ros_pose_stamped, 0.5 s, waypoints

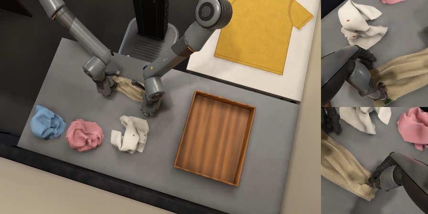R 529 27 43, -51 11 -85, 86 3 -51, 0, tips 15 41 124, 24 48 124, 6 52 126, -13 48 121. L 552 207 45, -46 -13 -88, -89 -2 46, 84, tips 17 4 123, 28 -97 125, 6 -97 124, -17 -97 121. Base. Camera 787 349 1165, -19 -6 -98, -30 95 0
right_pose: {position: {x: 0.5288, y: 0.0272, z: 0.0425}, orientation: {x: -0.681, y: -0.680, z: 0.149, w: 0.227}}
right_gripper: {position: 0.0000}
right_thumb: {thumb_x: 0.0151, thumb_y: 0.0411, thumb_z: 0.1243}
right_index: {index_x: 0.0236, index_y: 0.0481, index_z: 0.1242}
right_middle: {middle_x: 0.0056, middle_y: 0.0517, middle_z: 0.1256}
right_ring: {ring_x: -0.0126, ring_y: 0.0477, ring_z: 0.1207}
left_pose: {position: {x: 0.5520, y: 0.2074, z: 0.0454}, orientation: {x: 0.701, y: -0.669, z: -0.125, w: 0.211}}
left_gripper: {position: 0.0841}
left_thumb: {thumb_x: 0.0165, thumb_y: 0.0036, thumb_z: 0.1234}
left_index: {index_x: 0.0281, index_y: -0.0968, index_z: 0.1250}
left_middle: {middle_x: 0.0056, middle_y: -0.0972, middle_z: 0.1244}
left_ring: {ring_x: -0.0171, ring_y: -0.0975, ring_z: 0.1212}
base: {forward: 0.0000, left: 0.0000, turn_left: 0.000}

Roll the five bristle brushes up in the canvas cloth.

right_pose: {position: {x: 0.5237, y: 0.0307, z: 0.0605}, orientation: {x: -0.680, y: -0.678, z: 0.155, w: 0.231}}
right_thumb: {thumb_x: 0.0201, thumb_y: 0.0706, thumb_z: 0.1107}
right_index: {index_x: 0.0226, index_y: 0.0320, index_z: 0.1164}
right_middle: {middle_x: 0.0056, middle_y: 0.0422, middle_z: 0.1210}
right_ring: {ring_x: -0.0123, ring_y: 0.0476, ring_z: 0.1207}
left_pose: {position: {x: 0.5518, y: 0.2072, z: 0.0453}, orientation: {x: 0.701, y: -0.669, z: -0.125, w: 0.211}}
left_thumb: {thumb_x: 0.0166, thumb_y: 0.0034, thumb_z: 0.1236}
left_index: {index_x: 0.0279, index_y: -0.0970, index_z: 0.1250}
left_middle: {middle_x: 0.0056, middle_y: -0.0972, middle_z: 0.1248}
left_ring: {ring_x: -0.0176, ring_y: -0.0987, ring_z: 0.1213}
base: {forward: 0.0003, left: 0.0000, turn_left: 0.000}
